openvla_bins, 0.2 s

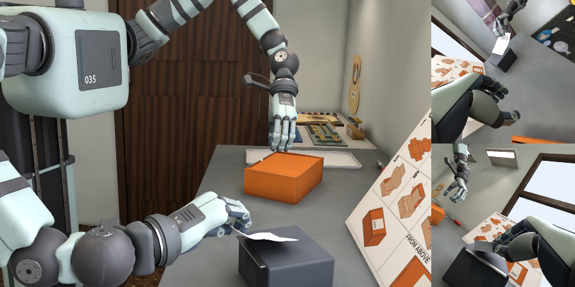R 19 123 610, 54 42 73, 62 -79 0, 0, tips 12 35 103, 19 41 105, 3 49 104, -11 52 101. L 132 0 938, -16 96 24, -7 -26 96, 35, tips 13 -16 104, 17 -63 105, 4 -64 105, -11 -64 102. Base. Camera 390, 1 -97 -25

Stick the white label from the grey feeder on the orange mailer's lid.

122 107 121 128 128 128 0 128 128 128 128 128 128 128 128 128 128 128 128 128 128 128 128 128 128 112 128 128 128 128 128 128 128 128 128 128 128 128 128 128 128
